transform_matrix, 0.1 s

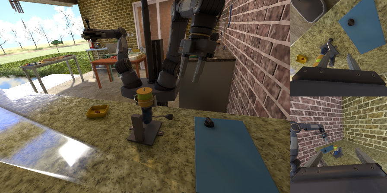R 283 -215 392, 62 78 -9, 79 -62 4, 110. L 502 364 222, 21 -20 -96, 61 79 -3, 55. Base. Camera 967 417 385, -80 -40 -45, -40 91 -11
right matrix: 0.019 0.786 0.618 0.283 0.096 -0.616 0.782 -0.215 0.995 0.045 -0.087 0.392; gripper: 0.110
left matrix: -0.767 0.607 0.210 0.502 0.574 0.794 -0.198 0.364 -0.287 -0.031 -0.958 0.222; gripper: 0.055
base: 0.000 0.000 0.000

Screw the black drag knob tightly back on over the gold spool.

right matrix: 0.019 0.786 0.618 0.283 0.097 -0.616 0.782 -0.215 0.995 0.045 -0.088 0.392
left matrix: -0.807 0.571 0.149 0.489 0.555 0.820 -0.141 0.412 -0.202 -0.032 -0.979 0.195
